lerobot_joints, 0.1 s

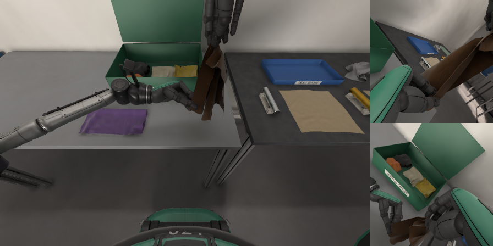R joints 141 44 -104 116 94 -71 58, 460 -64 338, -1 1 -100, 97 26 0, 0, tips 16 44 122, 21 57 125, 4 55 124, -13 52 122, -28 54 109. L joints 59 47 -68 101 139 -37 2, 444 -31 161, -53 -82 -23, -84 54 1, 0, tips 15 -38 126, 22 -51 126, 4 -50 126, -13 -47 122, -27 -49 109. Torso joints 233. Base. Head 0 46. Camera 138 0 475, 59 0 -81, 0 -100 0
{"right_j1.pos": 140.8, "right_j2.pos": 44.0, "right_j3.pos": -103.8, "right_j4.pos": 115.7, "right_j5.pos": 94.1, "right_j6.pos": -70.9, "right_j7.pos": 58.4, "right_grip.pos": 0, "right_thumb_x.pos": 15.8, "right_thumb_y.pos": 43.8, "right_thumb_z.pos": 122.1, "right_index_x.pos": 21.2, "right_index_y.pos": 56.7, "right_index_z.pos": 125.0, "right_middle_x.pos": 3.9, "right_middle_y.pos": 54.5, "right_middle_z.pos": 123.8, "right_ring_x.pos": -12.8, "right_ring_y.pos": 51.9, "right_ring_z.pos": 122.1, "right_little_x.pos": -27.9, "right_little_y.pos": 53.9, "right_little_z.pos": 109.4, "left_j1.pos": 59.2, "left_j2.pos": 47.2, "left_j3.pos": -68.0, "left_j4.pos": 100.7, "left_j5.pos": 139.3, "left_j6.pos": -36.7, "left_j7.pos": 2.0, "left_grip.pos": 0, "left_thumb_x.pos": 14.7, "left_thumb_y.pos": -38.4, "left_thumb_z.pos": 126.3, "left_index_x.pos": 21.6, "left_index_y.pos": -50.6, "left_index_z.pos": 125.7, "left_middle_x.pos": 3.9, "left_middle_y.pos": -49.8, "left_middle_z.pos": 126.2, "left_ring_x.pos": -12.7, "left_ring_y.pos": -46.9, "left_ring_z.pos": 121.7, "left_little_x.pos": -27.2, "left_little_y.pos": -48.6, "left_little_z.pos": 108.9, "t1.pos": 233.2, "forward.pos": 0.0, "left.pos": 0.0, "turn_left.pos": 0.0, "pan.pos": 0.0, "tilt.pos": 45.7}

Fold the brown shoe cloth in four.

{"right_j1.pos": 140.8, "right_j2.pos": 44.0, "right_j3.pos": -103.8, "right_j4.pos": 115.7, "right_j5.pos": 94.1, "right_j6.pos": -70.9, "right_j7.pos": 58.4, "right_grip.pos": 0, "right_thumb_x.pos": 16.4, "right_thumb_y.pos": 50.5, "right_thumb_z.pos": 119.6, "right_index_x.pos": 20.4, "right_index_y.pos": 49.7, "right_index_z.pos": 122.5, "right_middle_x.pos": 4.1, "right_middle_y.pos": 54.3, "right_middle_z.pos": 123.8, "right_ring_x.pos": -12.8, "right_ring_y.pos": 51.8, "right_ring_z.pos": 122.1, "right_little_x.pos": -28.0, "right_little_y.pos": 53.8, "right_little_z.pos": 109.4, "left_j1.pos": 59.2, "left_j2.pos": 47.2, "left_j3.pos": -67.9, "left_j4.pos": 100.7, "left_j5.pos": 139.3, "left_j6.pos": -36.7, "left_j7.pos": 2.0, "left_grip.pos": 0, "left_thumb_x.pos": 16.7, "left_thumb_y.pos": -59.4, "left_thumb_z.pos": 118.3, "left_index_x.pos": 19.6, "left_index_y.pos": -39.6, "left_index_z.pos": 121.7, "left_middle_x.pos": 4.9, "left_middle_y.pos": -43.8, "left_middle_z.pos": 123.2, "left_ring_x.pos": -12.7, "left_ring_y.pos": -46.8, "left_ring_z.pos": 121.7, "left_little_x.pos": -27.0, "left_little_y.pos": -48.4, "left_little_z.pos": 108.9, "t1.pos": 233.2, "forward.pos": 0.0, "left.pos": 0.0, "turn_left.pos": 0.0, "pan.pos": 0.0, "tilt.pos": 45.6}
